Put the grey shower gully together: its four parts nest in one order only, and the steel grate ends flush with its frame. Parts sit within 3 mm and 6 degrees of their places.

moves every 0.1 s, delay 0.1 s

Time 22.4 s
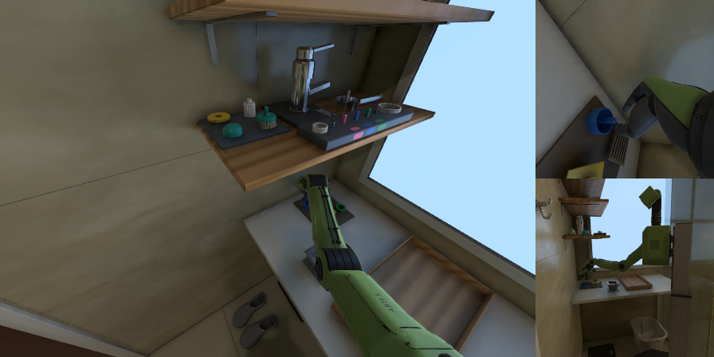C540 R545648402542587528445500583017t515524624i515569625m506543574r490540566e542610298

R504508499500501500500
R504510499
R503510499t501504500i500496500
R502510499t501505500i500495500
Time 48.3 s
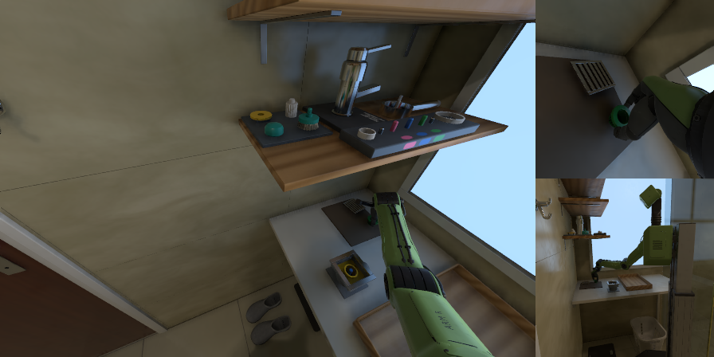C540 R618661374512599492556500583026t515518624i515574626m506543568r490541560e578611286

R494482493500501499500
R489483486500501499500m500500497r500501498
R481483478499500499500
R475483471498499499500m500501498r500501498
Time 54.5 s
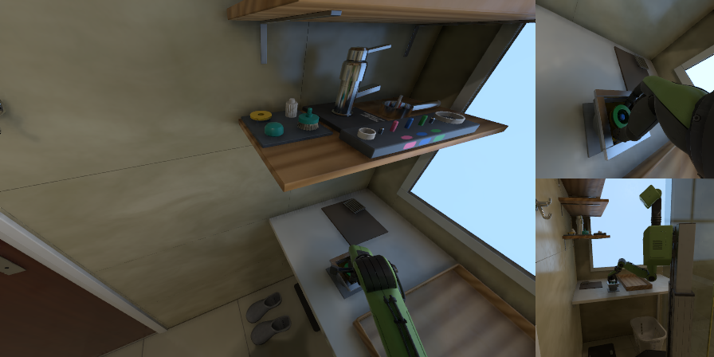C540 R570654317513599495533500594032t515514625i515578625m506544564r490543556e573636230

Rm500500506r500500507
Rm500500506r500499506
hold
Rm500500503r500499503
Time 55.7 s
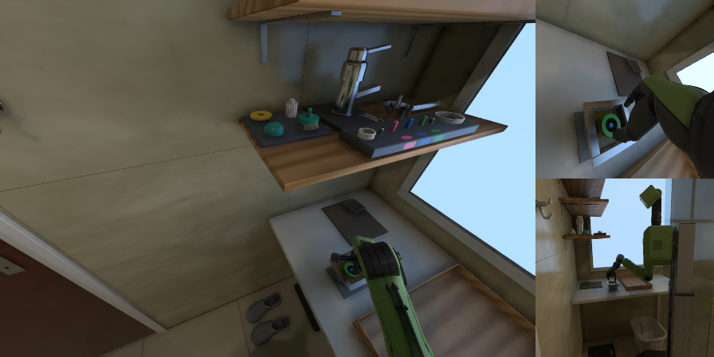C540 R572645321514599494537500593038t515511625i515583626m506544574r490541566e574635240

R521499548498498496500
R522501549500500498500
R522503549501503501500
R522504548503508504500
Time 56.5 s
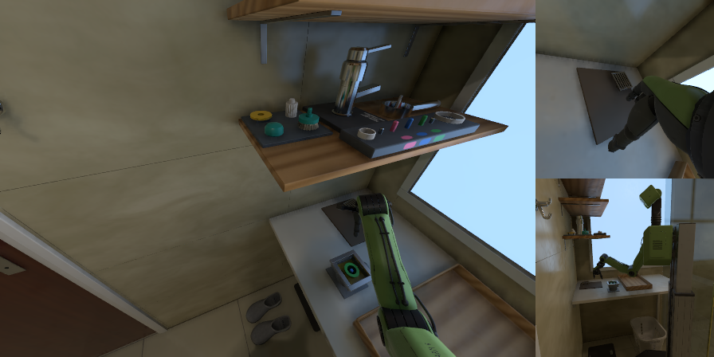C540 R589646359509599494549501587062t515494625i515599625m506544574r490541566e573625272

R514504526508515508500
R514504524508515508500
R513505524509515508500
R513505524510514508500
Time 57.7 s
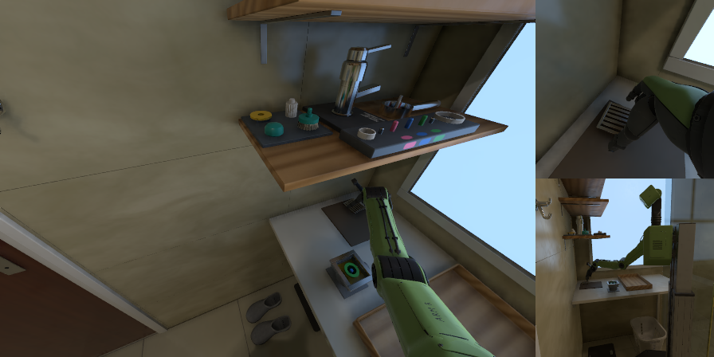C540 R604654393480591536588500548062t515494625i515599625m506544574r490541566e573608292

R503509503503501501500
R501505500
hold
hold
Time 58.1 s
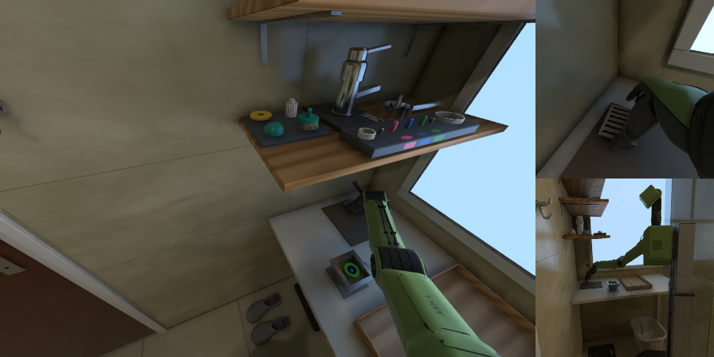C540 R606658397478588543589500545062t515494625i515599625m506544574r490541566e572605295

hold
hold
R501506500
R501512500500499500500t500503500i500496500
R500514500t500511500i500488500
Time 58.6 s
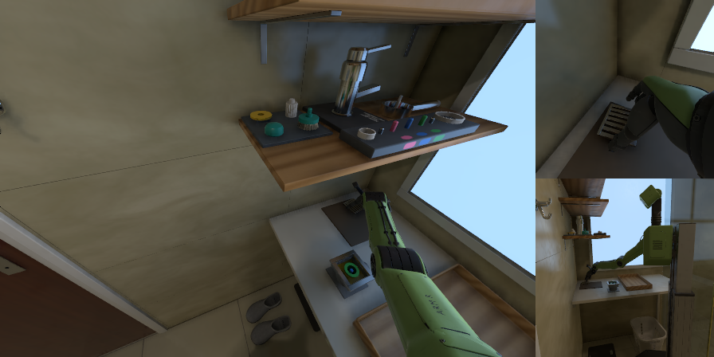C540 R606659397478588543589500546062t515494625i515599625m506544574r490541566e572604295

R500512500500499500500
Rt500501500i500499500
R500502500t500505501i500496501m500500498r500500499
Rt500511501i501490501m500500497r500500497
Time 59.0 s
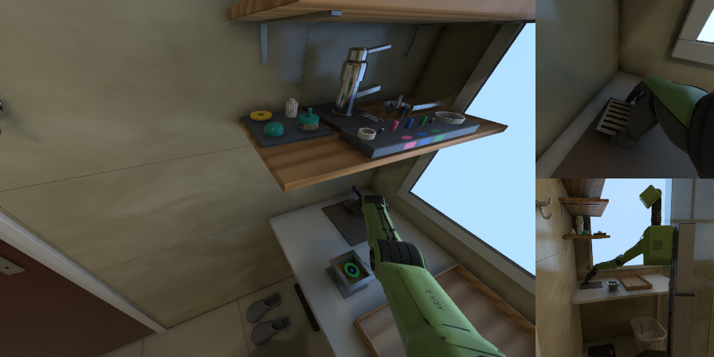C540 R607664397478588542588500547052t515501625i515591626m506544574r490541566e572602297

Rt500516500i501485500m500500497
Rm500500497r500500497
Rm500500497r500500497
Rm500500497
Rt501513500m500500497r500500497
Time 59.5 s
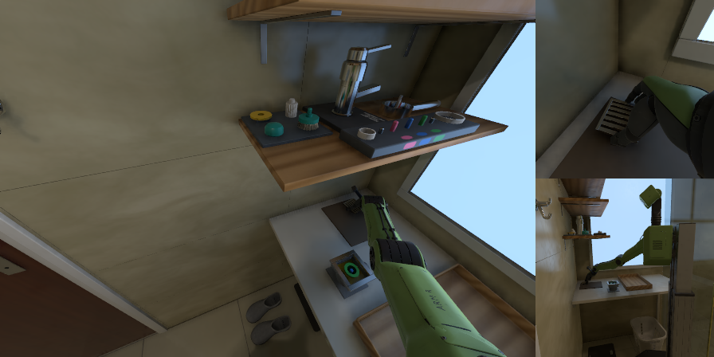C540 R606664397477588542588500547048t515503625i515589626m506544570r490541562e572601298

Rm500500497r500501497
hold
R500499500m500500497r500501497
R500493499
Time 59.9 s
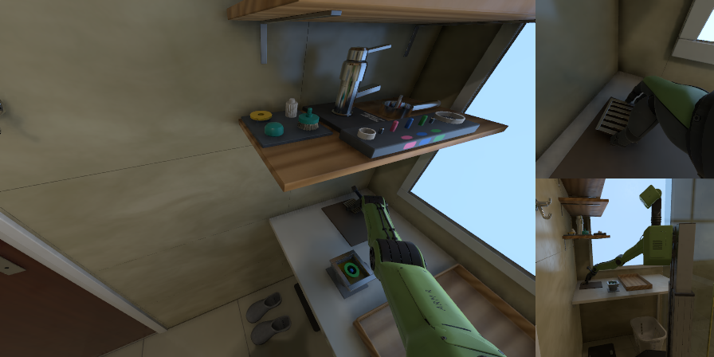C540 R606664397477588542588500547048t515503625i515589626m506544566r490541558e572601298

R500487499500501500500
R499483498500501500500m500501498r500501499
R499483496500501500500
R499483491500502500500
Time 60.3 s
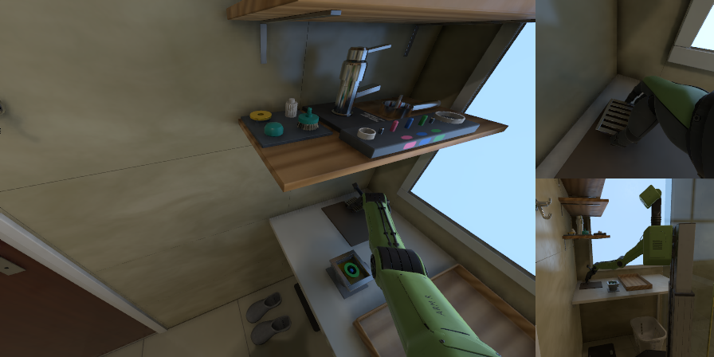C540 R606659396478588542589500546049t515503625i515589626m506544563r490542556e572605295

R498483486500503500500
R497483478499503499500
R496481471498503499500
R495481464498504499500
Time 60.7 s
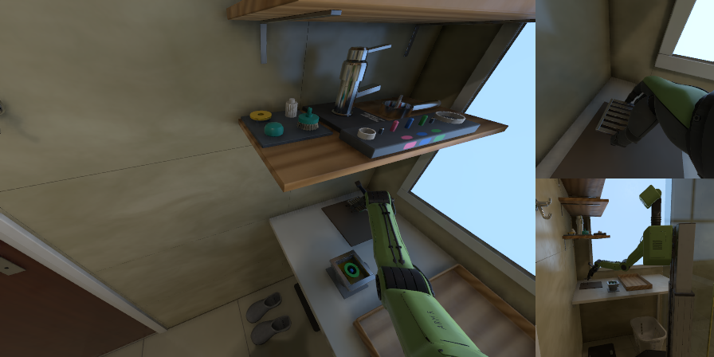C540 R606654390480588542591500542049t515503625i515589626m506545563r490543556e575613286

R494482458498505499500
R494484454497506499500
R494485452497506498500
R494487450497506498500
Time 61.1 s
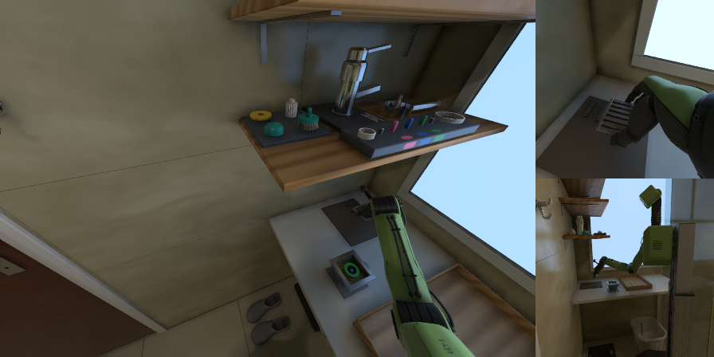C540 R604646370486590540594499534049t515503625i515589626m506545563r490543556e580621272

R493489450496506498500
R493491450496507499500
R493493450496508499500
R494494449496509499500
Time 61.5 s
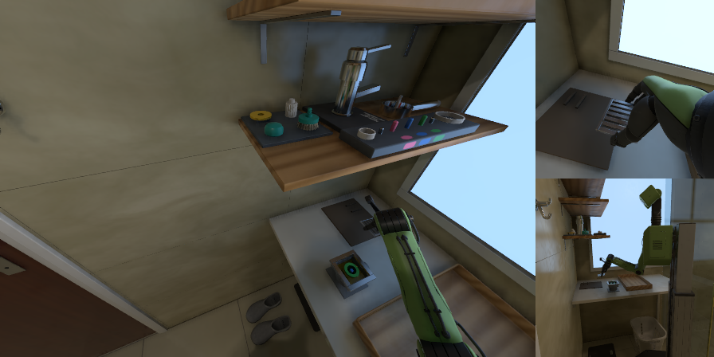C540 R602641349492593537597498525049t515503625i515589626m506545563r490543556e586624257

R494495449496509499500
R494497449496510499500
R494499449496511500500
R494501452497511500500
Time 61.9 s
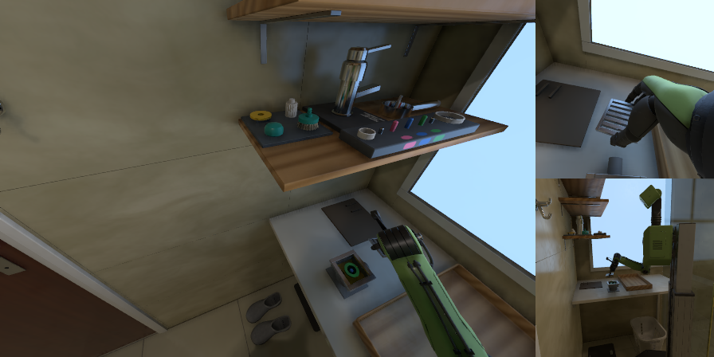C540 R600640327499594533599497511049t515503625i515589626m506545563r490543556e593623243

R495505457498509500500
R497509468498505500500
R498510480498501500500
R499507492
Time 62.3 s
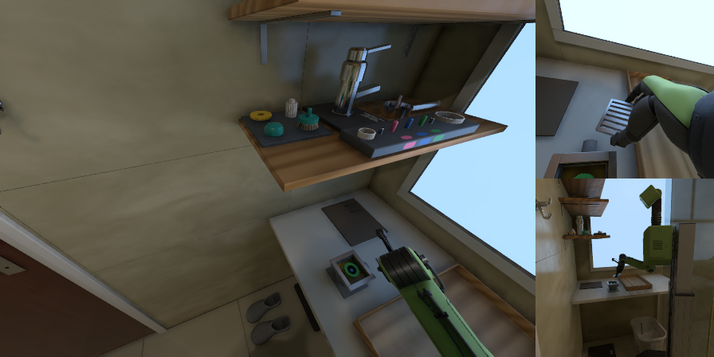C540 R598643311502595530600497501049t515503625i515589626m506545563r490543556e597621231

hold
Rt502514500i500487500
R499499500
hold
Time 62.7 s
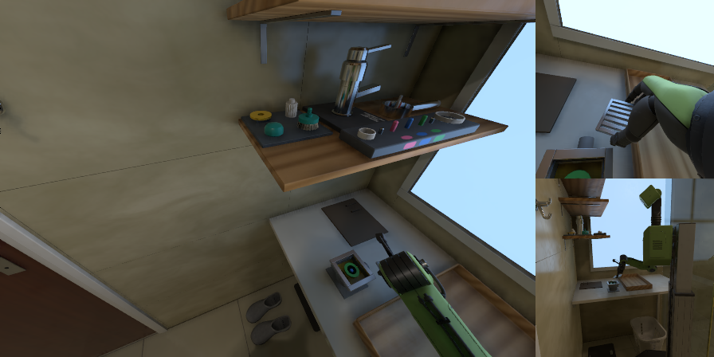C540 R598644309502595530600497501049t516503625i515589626m506545563r490543556e598620228

hold
B499500502
B496500510
B489500527
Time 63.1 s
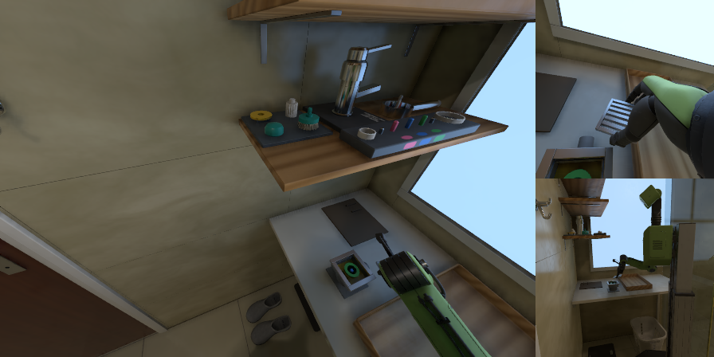C540 R598644309502595530600497501049t516503625i514589626m506545563r490543556e598620228

B481499545
R499498499 B475499558
R498498499t500513500 B472498563
B473498562
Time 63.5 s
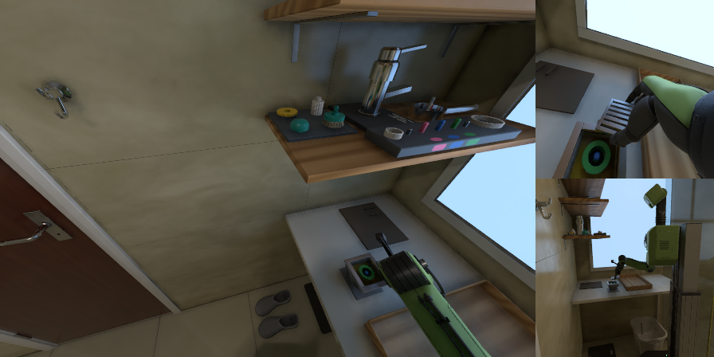C540 R598644310502595530600497502049t516503625i514589626m506545563r490543556e598620228

B477499554
B483499538
B491500521
R500500500
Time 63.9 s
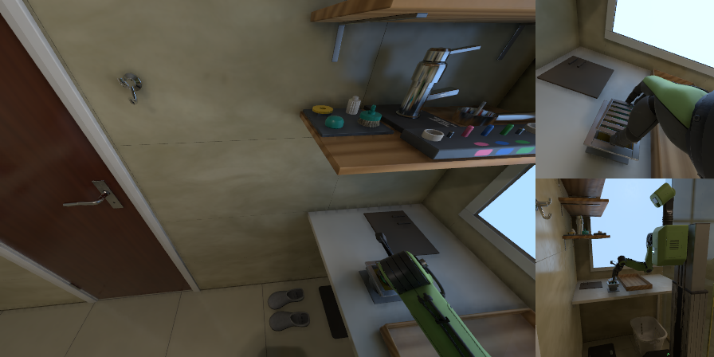C540 R598644310502595530600497502049t516503625i514589626m506545563r490543556e598621229

R501500500
hold
Rt499514500i502487500
hold
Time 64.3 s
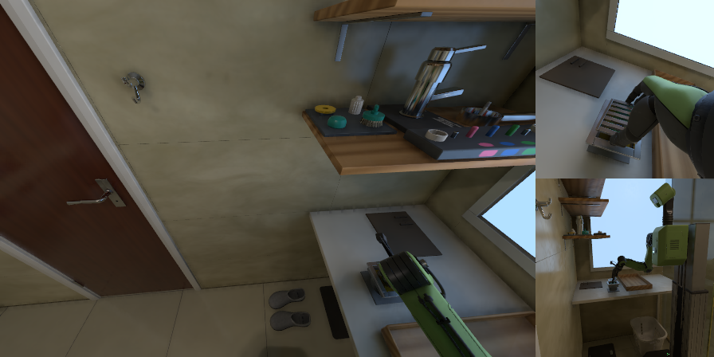C540 R598644309502595530600497501049t516503625i514589626m506545563r490543556e598620228

hold
hold
R500502500501497499500
R500504499501495499500
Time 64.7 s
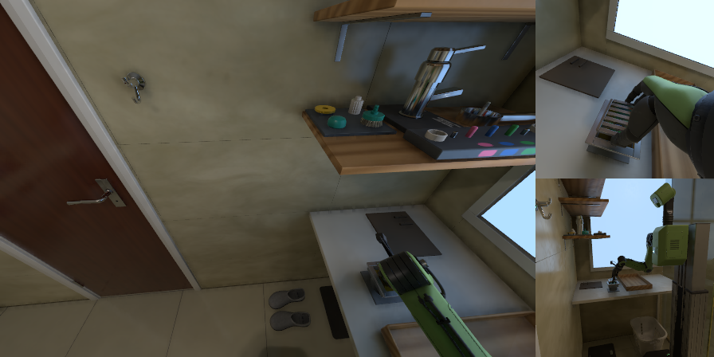C540 R598644309502595530600497502049t514503625i515589626m506545563r490543556e598620228

R499505498502494499500
R499505498502495499500t502513500
R499503499501497500500
R499500500500499500500
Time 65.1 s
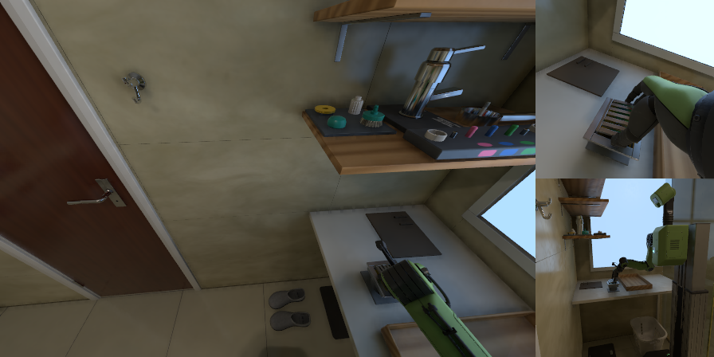C540 R598646309501595532599496509049t514503625i515589626m506545563r490543556e600618224

hold
hold
hold
R500500501500501501500
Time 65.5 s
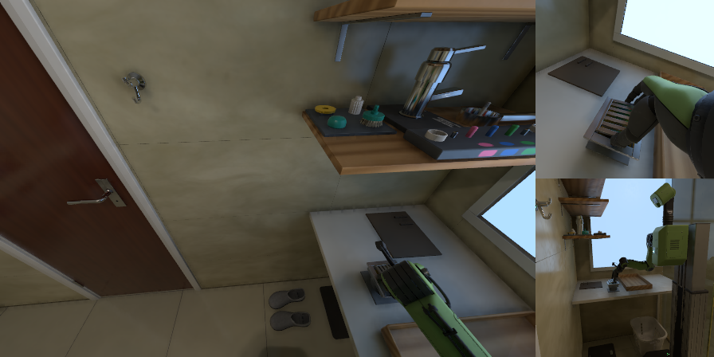C540 R598646309501595532599495510049t515503625i515589626m506545563r490543556e600618224

R500501501500503501500
R500502501500503501500
R499502501500502501500
R499502500t502514500i500487500
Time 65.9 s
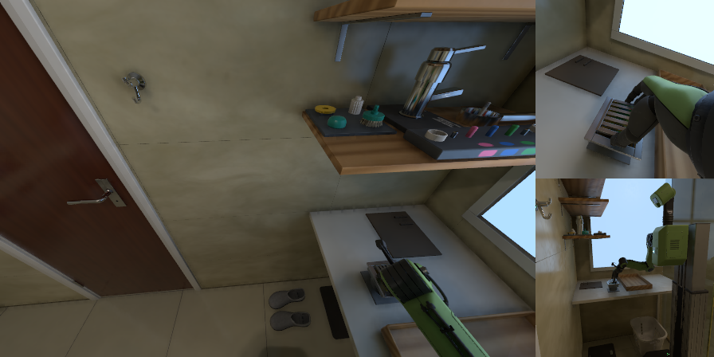C540 R598647309501595532600497507049t515503625i515589626m506545563r490543556e599619224

R500502500
R499502500500499500500
R498501501
R498500501500499500500
